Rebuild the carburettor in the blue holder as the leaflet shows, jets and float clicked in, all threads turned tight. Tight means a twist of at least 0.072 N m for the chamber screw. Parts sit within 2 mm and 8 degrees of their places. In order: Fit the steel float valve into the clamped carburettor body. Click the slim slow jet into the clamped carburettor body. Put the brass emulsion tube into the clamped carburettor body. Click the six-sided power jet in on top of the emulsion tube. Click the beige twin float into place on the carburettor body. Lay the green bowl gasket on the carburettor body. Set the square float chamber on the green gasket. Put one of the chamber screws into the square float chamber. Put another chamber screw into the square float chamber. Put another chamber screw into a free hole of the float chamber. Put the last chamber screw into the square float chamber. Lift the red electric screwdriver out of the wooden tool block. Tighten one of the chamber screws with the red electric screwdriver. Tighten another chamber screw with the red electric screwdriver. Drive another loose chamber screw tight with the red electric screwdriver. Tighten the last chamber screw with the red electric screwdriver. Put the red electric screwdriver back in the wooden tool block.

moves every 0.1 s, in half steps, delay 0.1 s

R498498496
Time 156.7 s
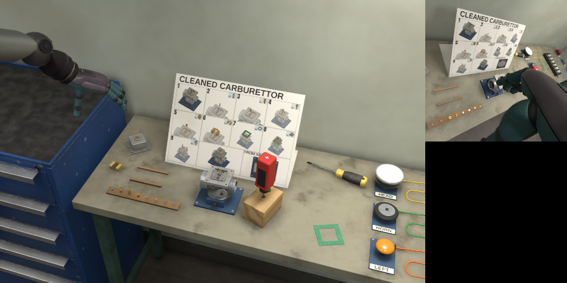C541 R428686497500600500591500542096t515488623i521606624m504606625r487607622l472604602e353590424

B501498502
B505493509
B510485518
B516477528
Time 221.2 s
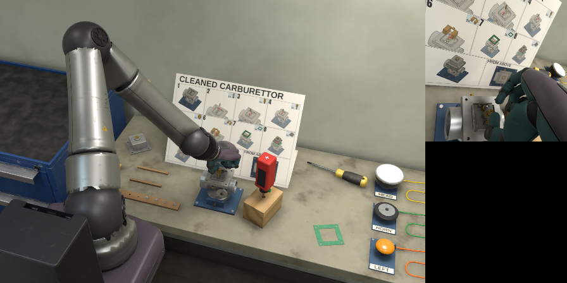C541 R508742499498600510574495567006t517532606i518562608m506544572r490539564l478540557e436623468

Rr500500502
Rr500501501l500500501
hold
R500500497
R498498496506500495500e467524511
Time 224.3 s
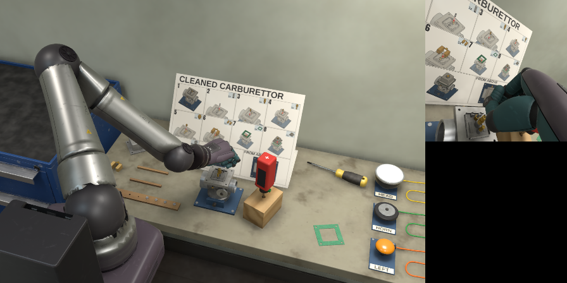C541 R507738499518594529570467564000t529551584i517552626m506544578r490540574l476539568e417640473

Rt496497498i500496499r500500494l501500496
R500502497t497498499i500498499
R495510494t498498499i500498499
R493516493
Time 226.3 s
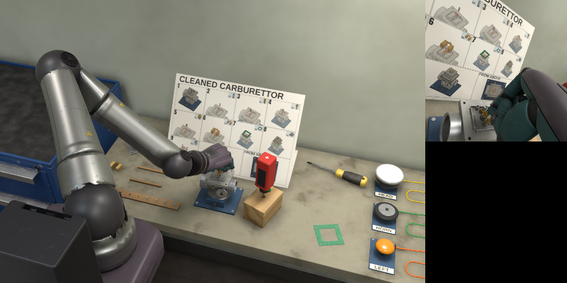C541 R506742498518594530569466564000t521544581i517548624m506543575r490540566l478539560e416645475

R501510498i500501500
R501502498i500499500
R501492498i500502500e494496495
R501480498i500501500e493482490
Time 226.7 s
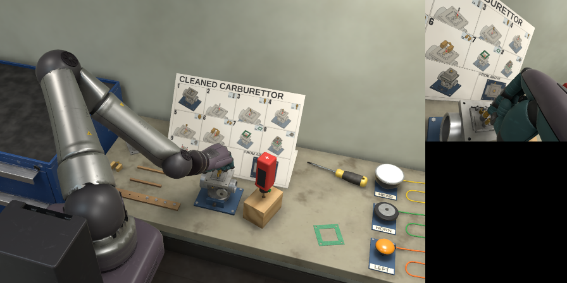C541 R506742498518594529570467564000t521544581i517547624m506543575r490540566l478539560e416645475

R500466497496500502500i500501500e496460482
R494456501484498508500i500499500e519412464
R485454507472494514500i500499500
R471458516463488520500
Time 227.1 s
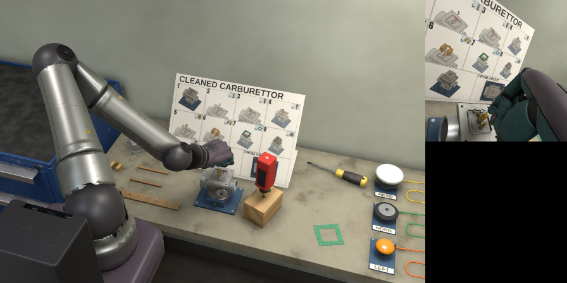C541 R505736498514596523570474566000t521544581i517548624m506543575r490540566l478539560e417634471

R461462516463484520500
R468470514473486513500
hold
hold
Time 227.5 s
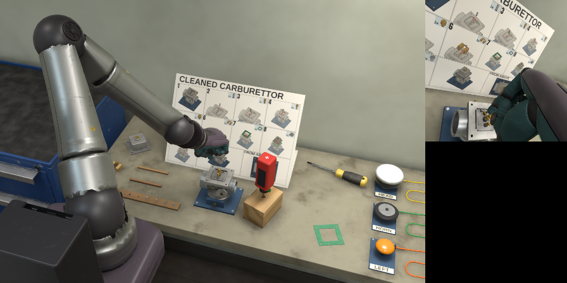C541 R499732500505600508566491574000t521544581i517548624m506543575r490540566l478539560e426616460

hold
hold
Ri500499500
Rt500501502i500503501
Rt499497520i498518504
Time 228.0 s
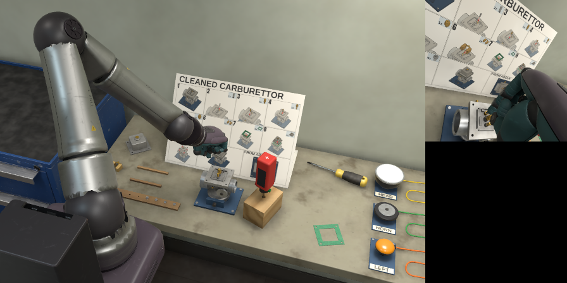C541 R499731501505600507566492575000t521544581i517548624m506543575r490540566l478539560e427615459

Rt496479539i497539503
Rt495455538i498550499l501500500
Rt496452522
Ri500524495
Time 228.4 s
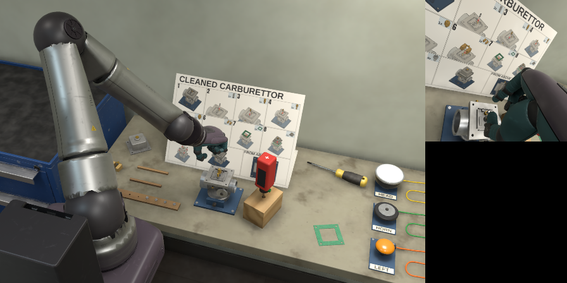C541 R499731501505600507566492575037t517513623i515588628m506543575r490540566l478539560e427615459

Rt499483498
hold
hold
hold
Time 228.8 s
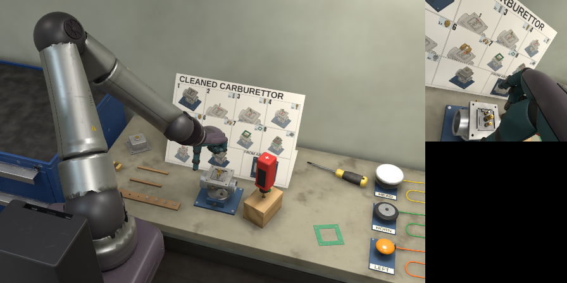C541 R499731501505600507566492575070t515488623i515603625m506543575r490540566l478539560e427615459

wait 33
R480508508500486500500t500514501i500489501
R454516519500470500500t500516501i500488501
R420530536499448502500t500513498i500488498
R393540549499430502500t500509493i500490490e478530521
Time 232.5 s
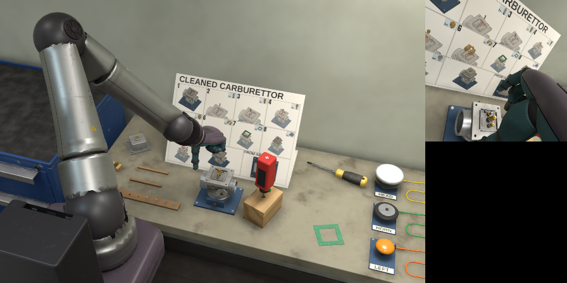C541 R495733502504600507559492580050t515502624i515592626m506543575r490540566l478539560e425616460

R373548559497416500500t500511485i501488482e477538525
R363552563497410500500t500510485e474544528
R358554563497408500500t500506499i500496499m500500499r500500499l501500499e480546530
R358554563499406502500t500502496i500500498r500501500l501500500e482550531
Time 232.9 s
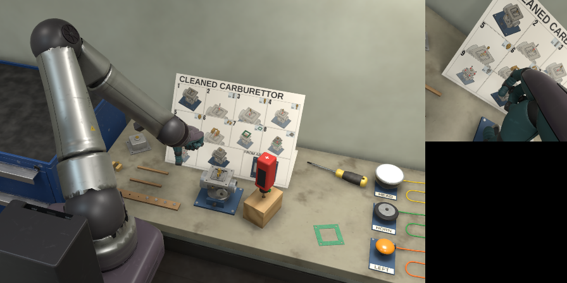C541 R476741512501600506519494598030t516515610i516578608m506543575r490540566l478539560e421623464

R358556563499406502500t500504498i501495498r500500499l500500499e484554533
R358558563499404502500t500510495i502489494m501500497r500500497l500500498e484560535
R360560564498406499500t501516495i502485494r500500497l501500497e484566535
R363564563498406499500t500496499i499505501m500500501r500500502l500500501e483574537
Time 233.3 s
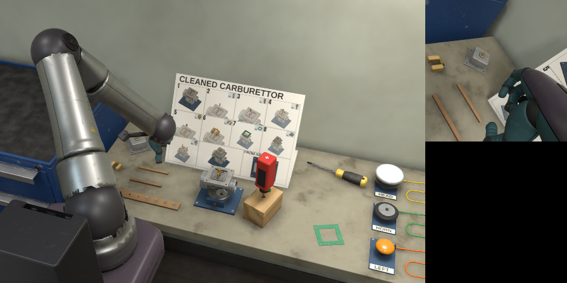C541 R453750523498600505467495594018t516523608i517570606m506543572r490540564l479539558e419632470

R364570562498406499500t500490500i498511503r500500502l500500502e483584537
R372574558498410499500r500500502e483596537
R394576547500418500500r500500501
R421572534500432500500
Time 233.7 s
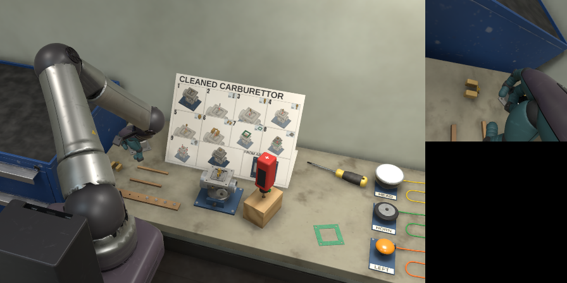C541 R433760532497600502429497571028t516517607i516577608m506543574r490540565l479539559e416642474

R454552519500456500500
hold
hold
hold
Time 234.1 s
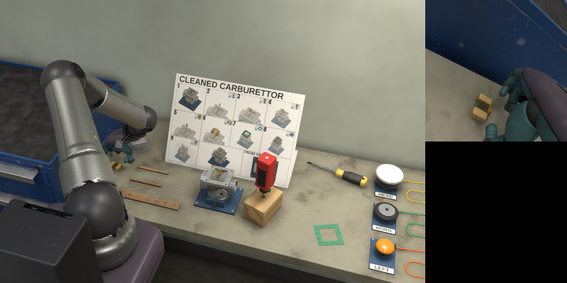C541 R423770536497600501411497546029t516516607i516578608m506543574r490540566l479539560e416654478

hold
R494508495503500500500
R487518491503498500500
R488530489
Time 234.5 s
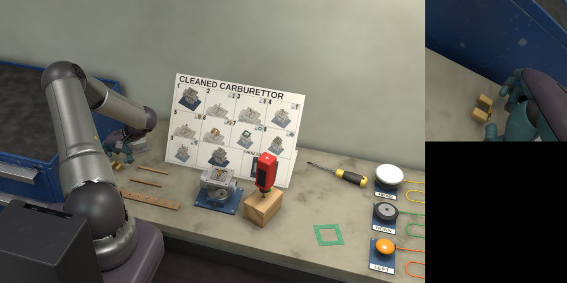C541 R423770536497600501411497545029t516516607i516578608m506543574r490540566l479539560e416654478

R493534493
R500528497
R501520498
hold
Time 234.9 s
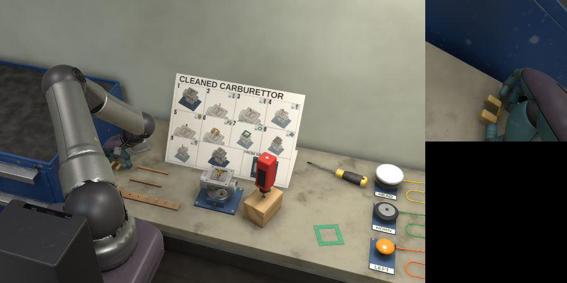C541 R421775535498600502411497545029t516516607i516578608m506543574r490540566l479539560e416658479

hold
hold
hold
Rt501505500i501495500
hold
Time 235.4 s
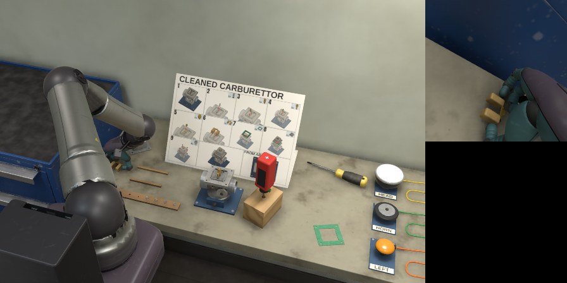C541 R421776535498600502411497545028t516517607i516576608m506543574r490540566l479539560e416658479

Ri501495500
Rt500503500i500495500
Ri500495500
Rt499499499i500499499
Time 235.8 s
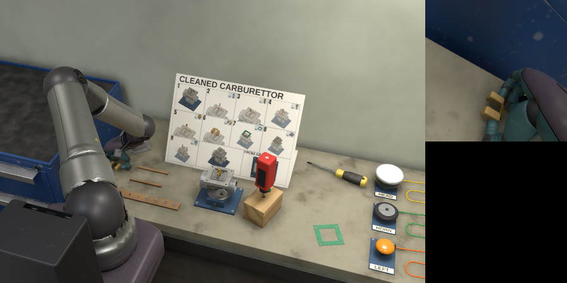C541 R421776535498600502411497545021t517521607i517571608m506543574r490540566l479539560e416658479

Rt500501498i501497498m500500499r500500498l500500499
Rt500505498i501495497m500500497r500500497l501500497
R504488495r500500497
R510472493t501506499i501494499m500500497r500500497l501501497
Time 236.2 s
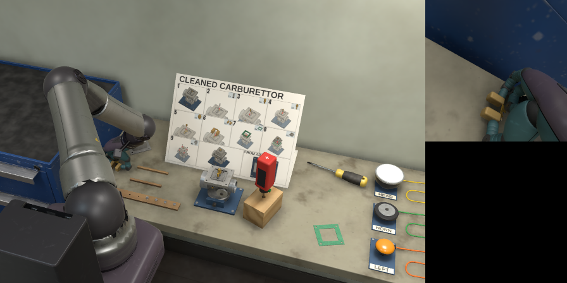C541 R421776535498600502411497545020t516521606i517570607m506543572r490540563l479539557e416658479

R531454485502498501500m500500497r500500497
R562442473500496500500m500500497r500500497l500500498
R591438462500494500500i501493498m500500497r500500497l500500498
R612438455500494500500e542462503
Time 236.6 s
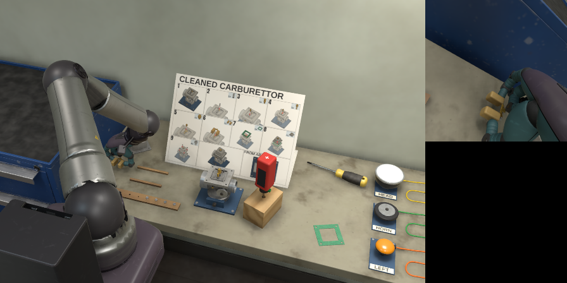C541 R428768532497600502410497543020t517522607i517570608m506543568r490540560l479540554e418652478

R621440449500494500500m500500497r500501497l500501498
R625440447500494500500
R626442446499494502500m500500497l500501498
R628444447499494502500m500501498r499501499
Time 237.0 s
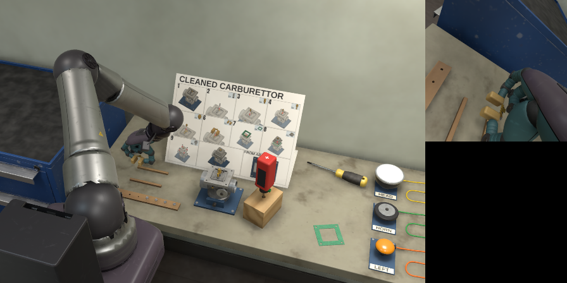C541 R448759524497600503408496540020t517522607i517570608m506544565r490541557l478541552e427646479

R628446447500494500500
R629448445498492499500
R629450445498492499500m500501499r500502499l500501499
R630450446e572494503
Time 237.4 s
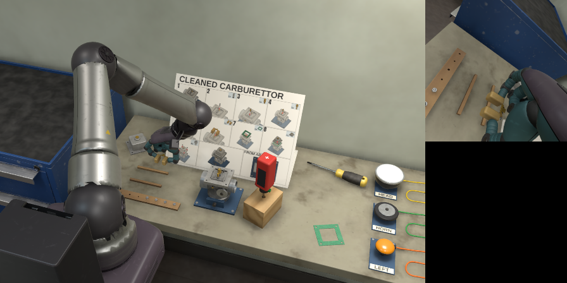C541 R468751516497600502407497537021t517522607i517570608m506545563r490542556l478541551e438642479

R630454446500494500500e575500502
R630456446500494500500
R632460445500492500500
R632466445
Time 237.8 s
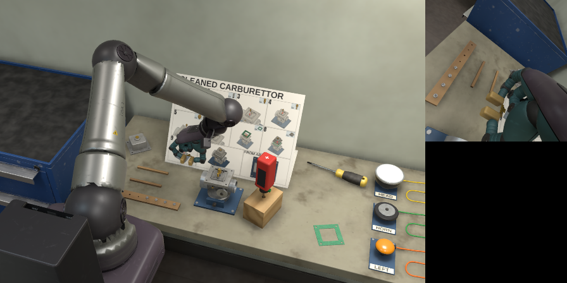C541 R489743508497600502406497533021t517522607i517570608m506545562r490543556l478542551e450641479

R618484450500494500500
R594508459
R562522473500496500500
R533520485
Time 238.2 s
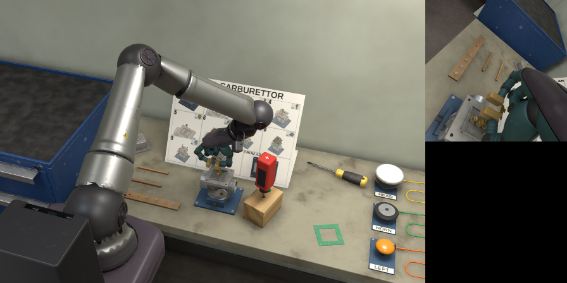C541 R505743501497600502405496531021t517522607i517570608m506545562r490543556l478542551e463645479

R513510492
hold
hold
Rt500507498i501491497m500500501l500500501
R500502500498500499500t500513496i502486495r500500501
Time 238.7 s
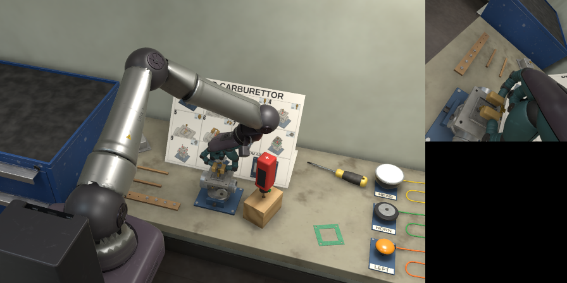C541 R507744500497600502405496530021t517522607i517570608m506545562r490543556l478542551e464646479

R500504503498502499500t501517494i503483493
R500508503l501500500
R500510500t501518493i503482492r500500499
R500514497m500500499
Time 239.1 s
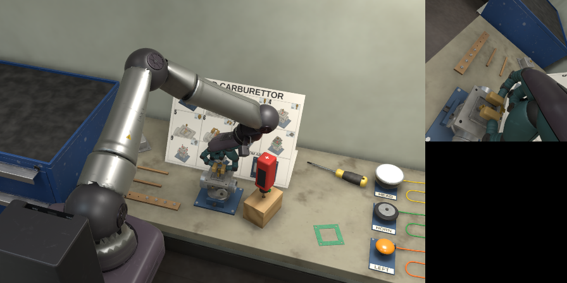C541 R507745501497600501405497531021t517522607i518570608m506545563r490543557l478542551e464647479

R500514497
R500516497
R498514499
R498514499
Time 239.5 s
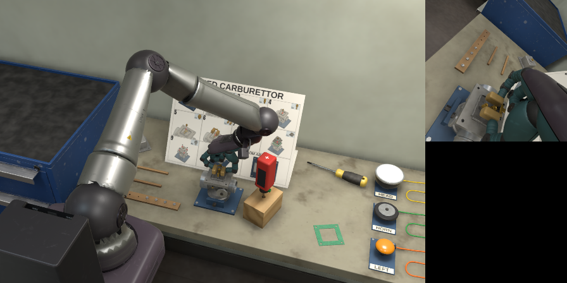C541 R507747501497600501405497531021t517522607i518570608m506545563r490543556l478542551e465648480

R500512500
R501512498
R501512498
R500512497
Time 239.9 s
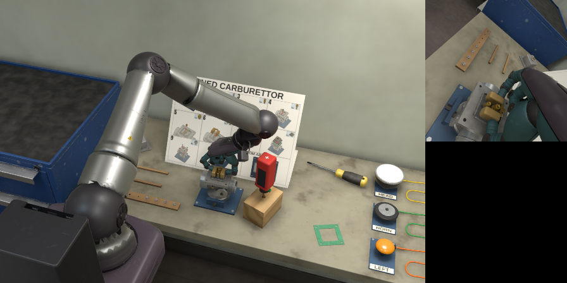C541 R507750501497600501405497531021t517522607i518570608m506545562r490543556l478542551e465650480

R500512497
R500512497
hold
hold
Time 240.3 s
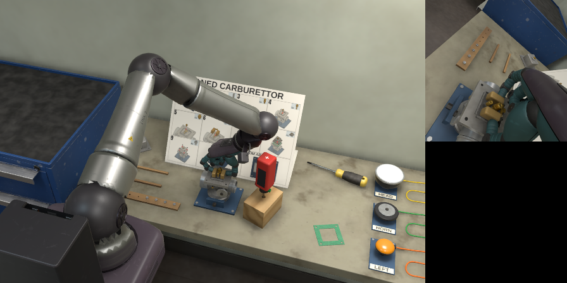C541 R507751501497600502405497531021t517522606i518570608m506545562r490543556l478542551e466650480

hold
R500512497
hold
R500514497t502519494i503481491
R500516497
